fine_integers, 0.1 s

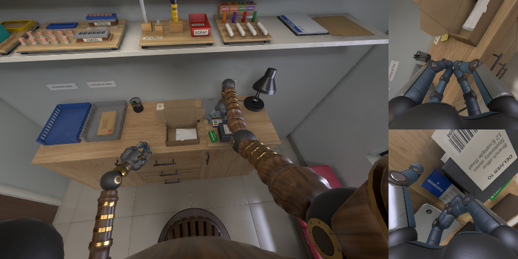R 767 -274 882, -21 1 -98, 3 100 0, 177, tips 0 -100 179, -22 0 115, 0 97 179, 17 0 152. L 551 244 969, 81 -29 -50, -37 -92 -7, 7, tips 0 14 179, 13 0 179, 0 -13 180, -13 0 180. Base. Head -5 55. Camera 108 -6 1755, 57 -5 -82, -9 -100 0
76748,-27443,88161,-430,-29324,-72,17725,0,-9975,17917,-2183,-10,11524,0,9711,17929,1656,7,15248,55132,24379,96930,25570,-5531,14938,697,0,1353,17921,1276,21,17933,-8,-1305,17950,-1287,19,17954,0,0,0,-875,9601

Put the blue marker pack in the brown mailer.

76667,-27402,86468,-430,-29314,-67,17739,0,-9978,17913,-2041,-10,12136,0,9759,17920,2112,7,14784,55126,24364,96932,25564,-5534,14946,537,0,1254,17875,1280,37,17883,-8,-1289,17882,-1229,19,17933,-3,-7,-2,-871,9602
